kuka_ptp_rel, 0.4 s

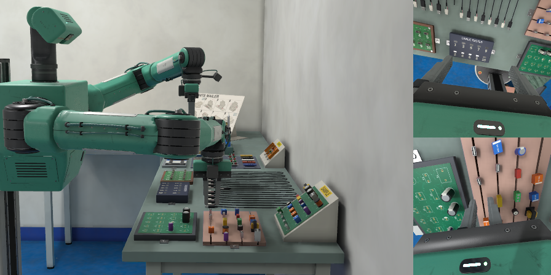R joints 90 22 -96 101 89 -85 -12, 544 -27 79, 0 -1 -100, 100 1 0, 21. L joints 113 58 -90 116 -70 103 -121, 482 281 291, 0 0 -100, 0 -100 0, 110. Torso joints 566. Camera 487 -1586 503, 3 99 -15, 100 -2 1

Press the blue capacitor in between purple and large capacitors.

R: PTP_REL {A1 -1.37, A2 -10.29, A3 0.91, A4 -17.76, A5 0.14, A6 -0.70, A7 -7.92}
L: PTP_REL {A1 0.02, A2 -0.03, A3 0.01, A4 0.06, A5 0.02, A6 0.00, A7 0.09}
